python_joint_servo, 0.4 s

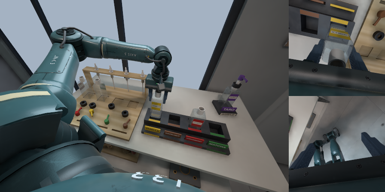R joints 141 74 -111 114 -66 111 -118, 339 -351 1151, 0 0 -100, -34 -94 0, 110. L joints 108 55 -110 108 -83 81 -106, 441 257 974, 1 0 -100, -40 92 0, 55. Torso joints 397. Base. Head 39 40. Camera 95 54 1333, 59 48 -65, 64 -77 0
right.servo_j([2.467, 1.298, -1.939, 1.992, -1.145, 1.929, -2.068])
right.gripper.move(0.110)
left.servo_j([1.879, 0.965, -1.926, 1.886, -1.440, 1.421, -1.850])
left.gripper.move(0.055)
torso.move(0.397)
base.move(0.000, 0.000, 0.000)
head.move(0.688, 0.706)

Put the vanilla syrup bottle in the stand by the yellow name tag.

left.servo_j([1.859, 0.965, -1.933, 1.885, -1.453, 1.405, -1.852])
left.gripper.move(0.045)
